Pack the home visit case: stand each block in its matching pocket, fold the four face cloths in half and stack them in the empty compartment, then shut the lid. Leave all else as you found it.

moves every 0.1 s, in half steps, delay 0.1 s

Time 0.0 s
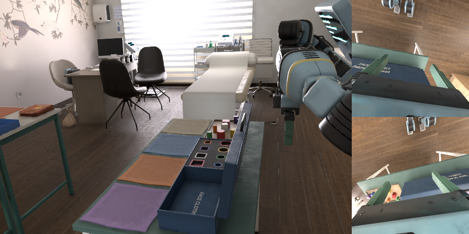C519 R607575545499600500469500405110e656546599 L577589455500600501468501405110e581553379

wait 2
B500498500
B500495500
B500492500
B500490500
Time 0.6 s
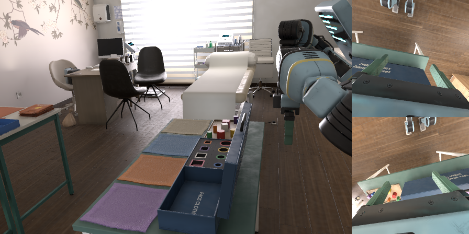C519 R608575547499600500469500405110e656546601 L578589456500600501468501405110e582553381

B500489500
B500487500
B500484500
B500482500
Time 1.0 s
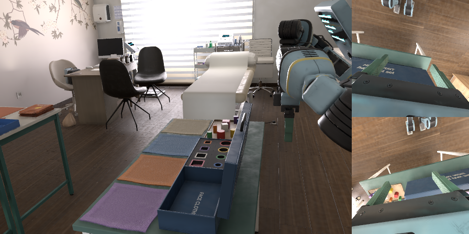C519 R609575551499600500469500405110e657546605 L580589461500600501468501405110e583553385

B500480500
B500478501
B500476501
B500474500
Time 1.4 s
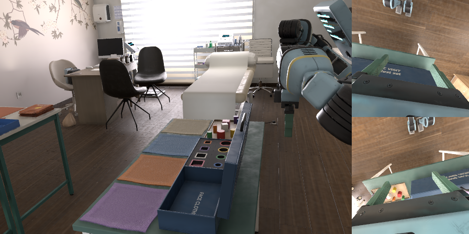C519 R613575561499600500469500405110e661546616 L583589471500600501468501405110e587553396

B500473500
B500471500
B500470500
B500468500
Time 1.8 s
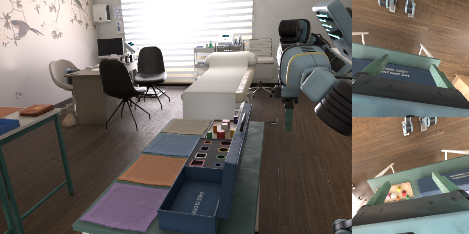C519 R617575573499600500469500405110e665546628 L587589483500600501468501405110e591553408

B500467501
B500465501
B500464500
B500464500
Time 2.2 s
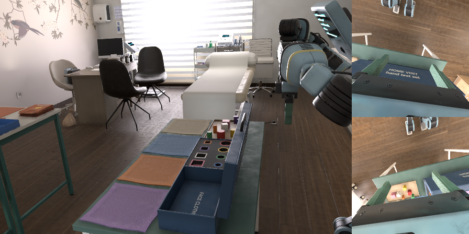C519 R622575588499600500469500405110e670546642 L592589498500600501469501405110e596553422

B500463500
B500462501
B500461501
B500461500
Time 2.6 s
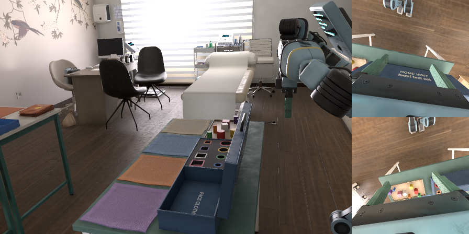C519 R627575604499600500469500405110e675546658 L597589513500600501469501405110e601553438

B500461500
B500461500
B500460501
B500460501
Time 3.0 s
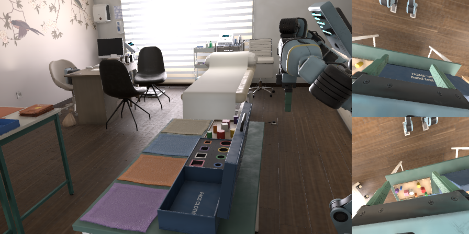C519 R632575618499600500469500405110e679546671 L602589528500600501469501405110e606553450

B500461500
B500461500
B500462500
B500463500
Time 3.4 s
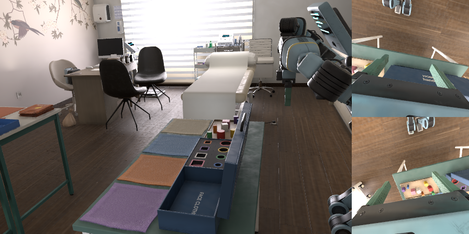C519 R638575637499600500469500405110e685546691 L608589546500600501469501405110e613553471

B500463500
B500464501
B500465501
B500466500
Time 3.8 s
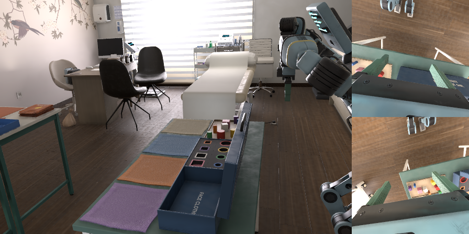C519 R643575652499600500470500405110e690546707 L613589562500600501469501405110e618553486

B500467500
B500469500
B500470501
B500472501
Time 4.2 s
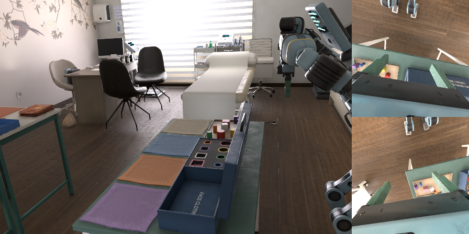C519 R647575665499600500470500405110e695546720 L618589575500600501469501405110e622553500

B500474500
B500475500
B500477500
B500479500
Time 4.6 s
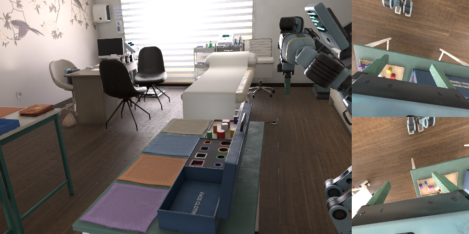C519 R650575676499600500470500405110e698546731 L621589586500600501469501405110e626553510

B500481500
B500483500
B500485500
B500487500
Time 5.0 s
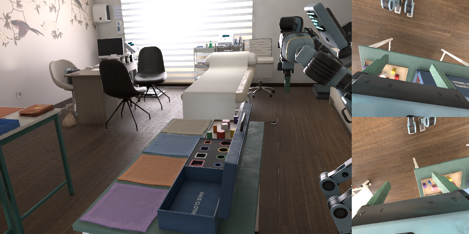C519 R653575683499600500470500405110e700546738 L624589593500600501469501405110e628553517

B500490500
B500492500
B500494501
B500496501
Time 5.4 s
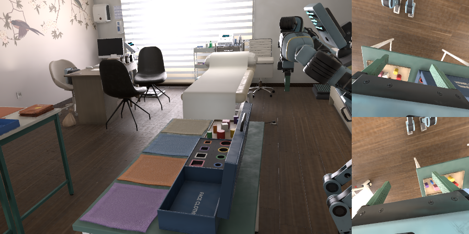C519 R654575687499600500470500405110e701546742 L625589596500600501469501405110e629553521

hold
B500499500
B500497502
B500494505
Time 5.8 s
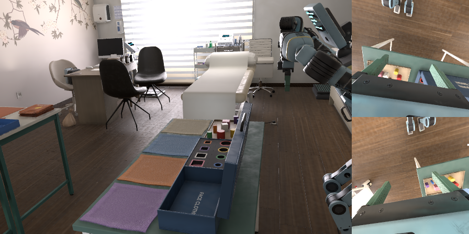C519 R654575687499600500470500405110e701546742 L625589597500600501470501405110e630553522

B500491508
B500488509
B500486511
B501484513
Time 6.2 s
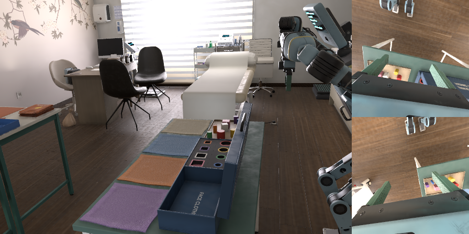C519 R653575689499600500472500404110e700546745 L627589598500600501472501404110e633553523

B501482515
B500480516
B500478518
B500476520
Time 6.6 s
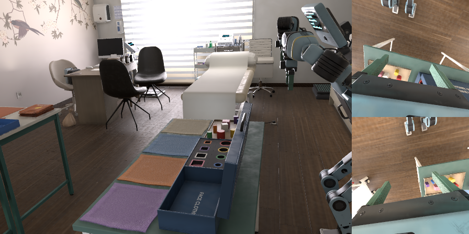C519 R652575694499600500478500403110e695546753 L630589602500600501477501403110e641553527

B501474521
B501472523
B501470525
B500469526
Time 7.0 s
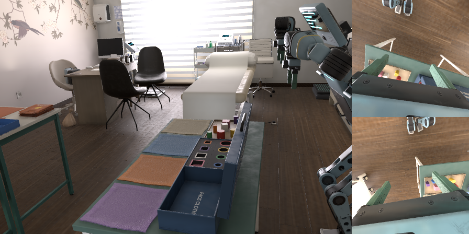C519 R650575700499600500485500401110e688546762 L635589606500600501484501401110e651553533

B500467527
B501466528
B501465529
B501464530
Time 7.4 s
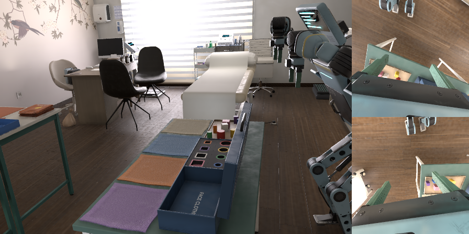C519 R647575707499600500493500400110e680546772 L640589612500600501493501400110e662553540

B501463530
B501462531
B501461532
B501461532
